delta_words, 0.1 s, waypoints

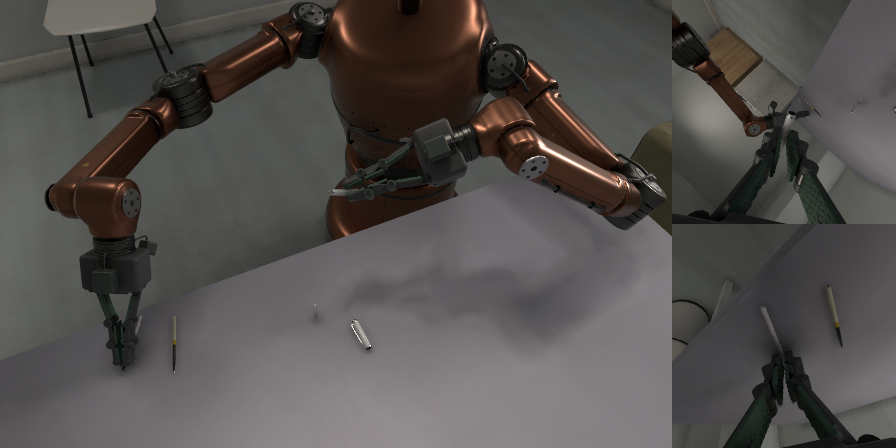R -370 813 388, -3 81 -59, 100 0 -5, 4. L 31 630 602, -92 34 -20, 34 46 -82, 10. Camera 1585, 0 77 64, 100 1 0

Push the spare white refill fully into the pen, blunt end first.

R up 12 cw 1 close 4 L left 1 tipaway 0 close 10
